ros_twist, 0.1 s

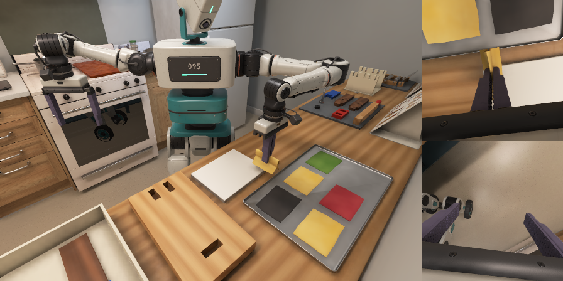R 316 -410 197, 0 0 -100, 0 -100 0, 128. L 377 270 79, 0 1 -100, 68 -74 -1, 4. Base. Camera 1004 86 565, -84 -2 -55, -2 100 -1

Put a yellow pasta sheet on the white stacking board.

right_twist: {linear: {x: 0.000, y: 0.000, z: 0.000}, angular: {x: 0.00, y: 0.00, z: 0.00}}
right_gripper: {position: 0.128}
left_twist: {linear: {x: -0.014, y: -0.232, z: -0.005}, angular: {x: -0.05, y: 0.01, z: 0.08}}
left_gripper: {position: 0.006}
cmd_vel: {linear: {x: 0.000, y: 0.000}, angular: {z: 0.00}}
